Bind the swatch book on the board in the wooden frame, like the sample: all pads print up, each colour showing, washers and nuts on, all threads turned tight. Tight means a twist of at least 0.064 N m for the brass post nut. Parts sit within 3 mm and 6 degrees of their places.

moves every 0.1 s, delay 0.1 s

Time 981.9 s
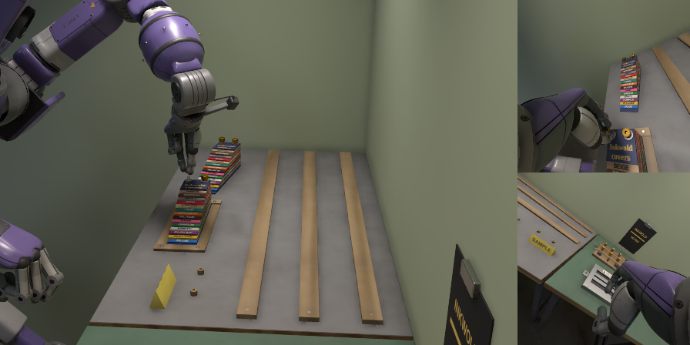C520 R423610420500600500600500493016t517525607i517569608m506544574r490540566e327579414 L460617567500600500540500408006t515466624i524444625m506444626r490457556e430528589

L500505501
L500504501
L500504500e500499496
L500503500
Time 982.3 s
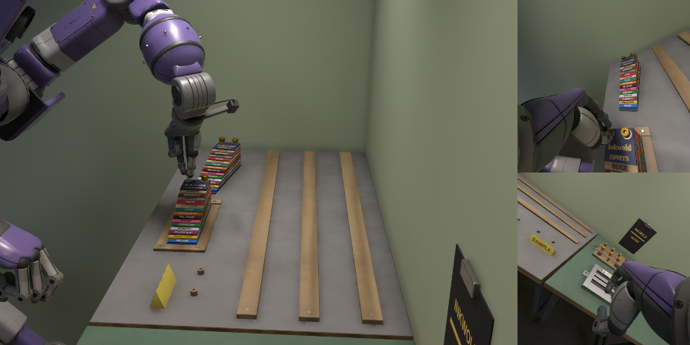C520 R423610420500600500600500493016t517525607i517569608m506544574r490540566e327579414 L460619567500600500540500408006t515466624i524444625m506444626r490457556e431529589

hold
hold
hold
L500501499501500500500
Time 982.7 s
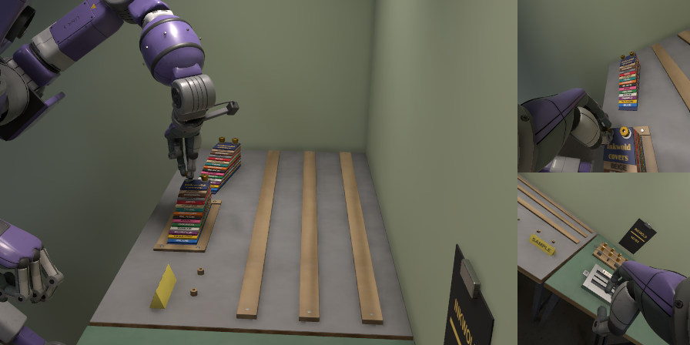C520 R423610420500600500600500493016t517525607i517569608m506544574r490540566e327578414 L460619567500600500540500408006t515466624i524444625m506444625r490457556e431529588

L500502498
L500503498
L500502499500501500500
L500501499500507500500
